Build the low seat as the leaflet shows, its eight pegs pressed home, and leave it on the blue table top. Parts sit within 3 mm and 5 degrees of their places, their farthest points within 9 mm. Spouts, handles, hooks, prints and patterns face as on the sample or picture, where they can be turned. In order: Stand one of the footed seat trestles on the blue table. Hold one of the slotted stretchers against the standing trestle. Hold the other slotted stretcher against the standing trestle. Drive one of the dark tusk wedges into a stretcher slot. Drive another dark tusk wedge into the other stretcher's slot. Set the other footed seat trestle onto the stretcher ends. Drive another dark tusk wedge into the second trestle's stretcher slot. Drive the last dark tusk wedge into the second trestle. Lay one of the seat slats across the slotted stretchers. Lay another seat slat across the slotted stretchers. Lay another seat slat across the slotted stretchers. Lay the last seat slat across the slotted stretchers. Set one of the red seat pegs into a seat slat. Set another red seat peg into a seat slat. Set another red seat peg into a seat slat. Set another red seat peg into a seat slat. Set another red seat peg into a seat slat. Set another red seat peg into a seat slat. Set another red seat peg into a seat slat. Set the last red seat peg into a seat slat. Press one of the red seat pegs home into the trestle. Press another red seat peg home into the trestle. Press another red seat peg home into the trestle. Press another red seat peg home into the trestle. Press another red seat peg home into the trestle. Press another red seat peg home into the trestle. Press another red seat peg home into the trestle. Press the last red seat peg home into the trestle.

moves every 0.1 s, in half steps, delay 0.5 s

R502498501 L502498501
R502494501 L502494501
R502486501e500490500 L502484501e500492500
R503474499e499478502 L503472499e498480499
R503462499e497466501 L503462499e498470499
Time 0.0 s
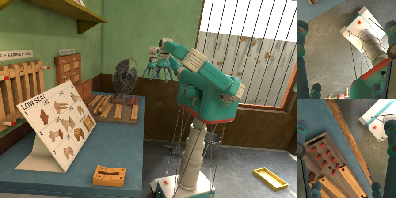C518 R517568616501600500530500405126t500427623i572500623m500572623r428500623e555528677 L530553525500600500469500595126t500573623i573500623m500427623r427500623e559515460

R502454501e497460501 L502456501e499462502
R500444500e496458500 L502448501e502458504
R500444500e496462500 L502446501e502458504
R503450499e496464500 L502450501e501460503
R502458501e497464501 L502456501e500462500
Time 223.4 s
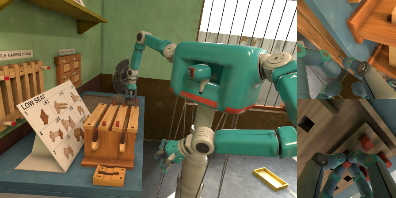C518 R480615603501600501600499500006t500491623i510500623m500511623r490500623e496492586 L522608395439568541421448469006t500500623i519500591m500481591r481500591e619547350

R502428494
R494434475498500499500
R484446443
R478456418e511464486
R476460407
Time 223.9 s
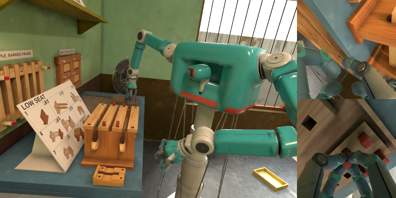C518 R480611603501600501600499500006t500491622i510500623m500510622r490500623e498489587 L521608395439568541421448469006t500500623i519500591m500481591r481500591e619547350

R475460401
R477462401500500500500
R475462401
R475460401
R476460402498500499500e494504501
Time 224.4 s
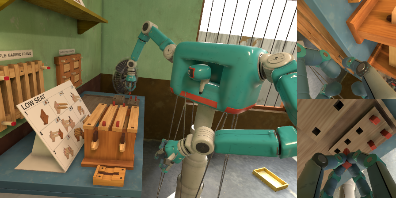C518 R477596592501600500600499500006t500491622i510500623m500510622r490500623e505475585 L522608395439568541421448469006t500500623i519500591m500481591r481500591e619547350

R475462401
R476464400
R477464401
R477466401
R480468400499498502500
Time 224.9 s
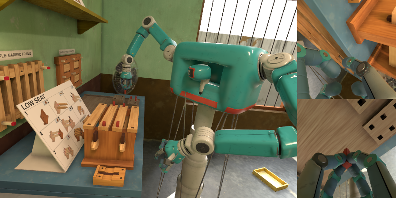C518 R470586565501600501600499500006t500491622i510500623m500510622r490500623e504470580 L522608395439568541421448469006t500500623i519500591m500481591r481500591e619547350

R482472401
R482474401
R483476399498500499500
R486478399
R487480400e437584439
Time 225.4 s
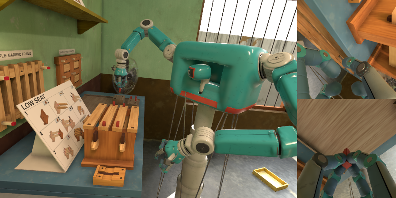C518 R462576537501600500600499500006t500491622i510500623m500510622r490500623e499477581 L522608395439568541421448469006t500500623i519500591m500481591r481500591e619547350

R488482395e437572420
R490484392
R490488392
R493492394500498500500
R494492392
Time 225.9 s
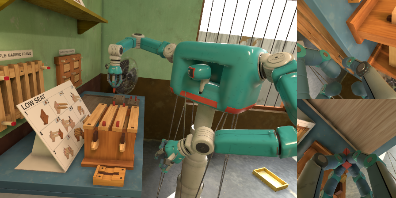C518 R457570509501600499600499501006t500491622i510500623m500510622r490500623e483501576 L522608395439568541421448469006t500500623i519500591m500481591r481500591e619547350

R496494391
R497498392
R498500395497500501500
R498500395
R499500393499498502500
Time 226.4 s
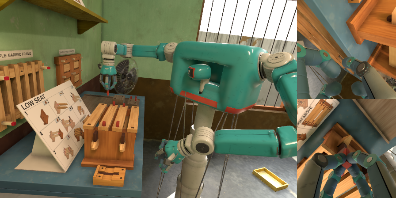C518 R454567480500600500600500502006t500491622i510500623m500510622r490500623e469517551 L521608395439568541421448469006t500500623i519500591m500481591r481500591e619547350

R500500391
R501502394
R499502393
R500502396
R500500403
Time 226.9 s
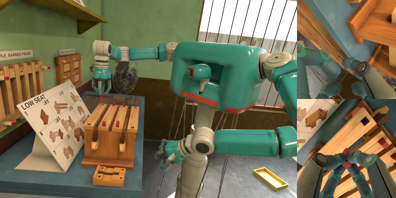C518 R452567450500600500600500502006t500491622i510500623m500510622r490500623e465522522 L522608395439568541421448469006t500500623i519500591m500481591r481500591e619547350

R500508422
R498520454
R498522480
R498512496
hold
